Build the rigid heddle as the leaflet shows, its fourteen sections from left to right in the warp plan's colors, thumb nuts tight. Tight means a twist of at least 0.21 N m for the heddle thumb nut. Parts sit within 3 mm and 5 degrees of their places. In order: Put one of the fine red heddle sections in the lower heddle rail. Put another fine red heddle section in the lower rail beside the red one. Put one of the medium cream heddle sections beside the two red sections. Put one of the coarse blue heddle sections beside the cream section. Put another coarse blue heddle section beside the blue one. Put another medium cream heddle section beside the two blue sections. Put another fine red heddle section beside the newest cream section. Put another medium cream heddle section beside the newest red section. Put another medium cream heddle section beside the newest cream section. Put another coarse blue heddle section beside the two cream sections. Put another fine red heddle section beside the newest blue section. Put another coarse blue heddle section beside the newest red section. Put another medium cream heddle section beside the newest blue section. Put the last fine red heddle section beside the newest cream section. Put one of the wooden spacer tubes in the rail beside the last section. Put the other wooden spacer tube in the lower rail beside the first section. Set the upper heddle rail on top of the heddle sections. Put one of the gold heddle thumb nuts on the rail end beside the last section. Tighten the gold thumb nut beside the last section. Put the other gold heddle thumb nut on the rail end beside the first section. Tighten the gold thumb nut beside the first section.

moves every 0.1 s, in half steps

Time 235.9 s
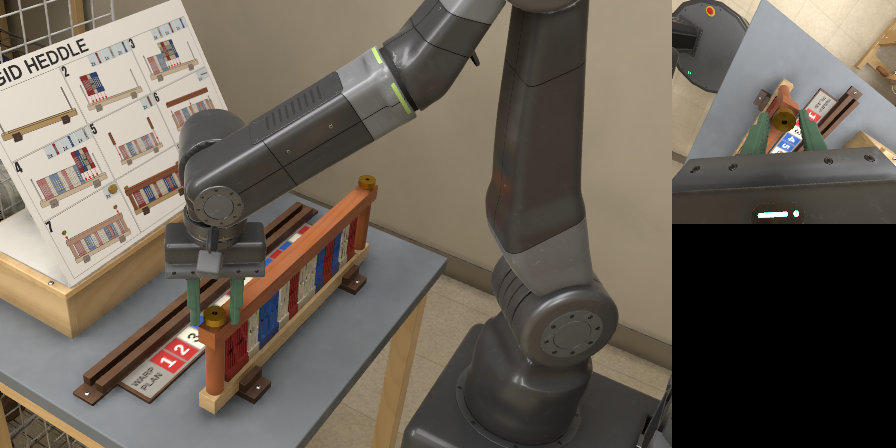C535 R477656425500600500403500476036e546535419

R502498501500396500500
R500498500500396500500
R500498500500396500500
R502500501500394500500
R502500501500394500500
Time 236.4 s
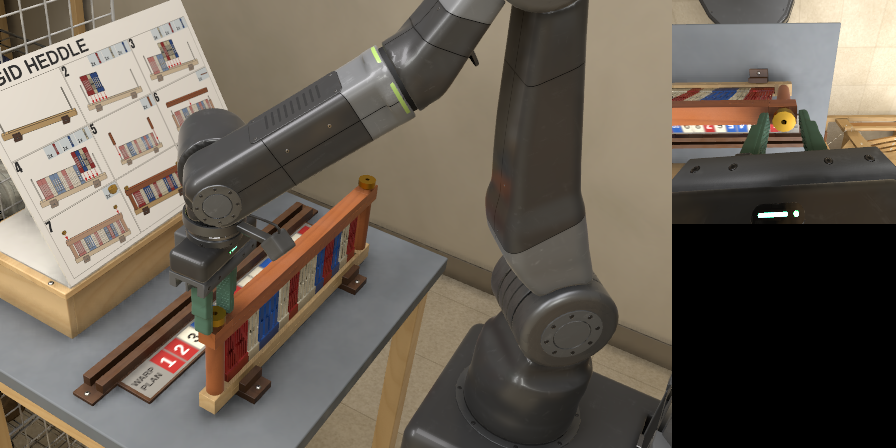C535 R477656425500600500456500410036e546535419

R502500501500396500500
R502498501500396500500
R502498501500396500500
R502500501502396501500
R502500501502394501500
